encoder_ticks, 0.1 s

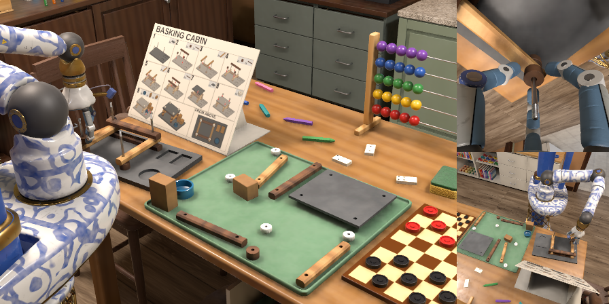R joints -81 73 -75 113 79 71 148, 424 206 73, -2 0 -100, -100 -7 2, 38, tips 0 -27 147, 23 13 146, -23 14 147. Torso joints 531. Base. Camera -786 -801 840, 79 37 -48, 41 -91 -4
1121,2879,1197,3339,2950,2856,3735,38,0,-27,147,23,13,146,-23,14,147,531,0,0,2048

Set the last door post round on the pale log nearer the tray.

1119,2874,1191,3340,2944,2859,3737,38,0,-27,147,23,13,146,-23,14,147,531,0,0,2048
